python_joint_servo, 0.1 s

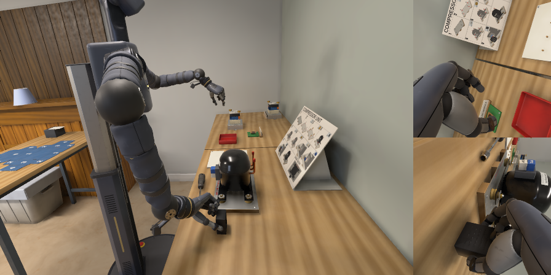R joints 13 81 -93 96 -109 -45 105, 296 -432 35, 73 -22 -64, 29 96 0, 33, tips 15 13 124, 14 79 125, 6 44 74, -10 40 66, -22 39 60. L joints 35 67 -36 108 73 -55 -31, 541 330 277, 28 20 -94, -58 82 0, 28, tips 15 -16 125, 15 -76 125, 6 -43 74, -10 -40 66, -21 -39 60. Torso joints 842. Base. Camera 153 -1030 538, 19 93 -32, 97 -23 -8
right.servo_j([0.220, 1.420, -1.630, 1.669, -1.897, -0.782, 1.829])
right.gripper.move(0.033)
right.move_thumb(0.015, 0.013, 0.124)
right.move_index(0.014, 0.079, 0.125)
right.move_middle(0.006, 0.044, 0.074)
right.move_ring(-0.010, 0.040, 0.066)
right.move_little(-0.022, 0.039, 0.060)
left.servo_j([0.604, 1.175, -0.632, 1.886, 1.268, -0.955, -0.546])
left.gripper.move(0.028)
left.move_thumb(0.015, -0.016, 0.125)
left.move_index(0.015, -0.076, 0.125)
left.move_middle(0.006, -0.043, 0.074)
left.move_ring(-0.010, -0.040, 0.066)
left.move_little(-0.021, -0.039, 0.060)
torso.move(0.842)
base.move(0.000, 0.000, 0.000)

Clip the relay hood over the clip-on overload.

right.gripper.move(0.016)
right.move_thumb(0.016, 0.022, 0.124)
right.move_index(0.016, 0.070, 0.124)
right.move_middle(0.006, 0.044, 0.071)
right.move_ring(-0.010, 0.040, 0.064)
right.move_little(-0.021, 0.039, 0.058)
left.move_little(-0.022, -0.039, 0.059)
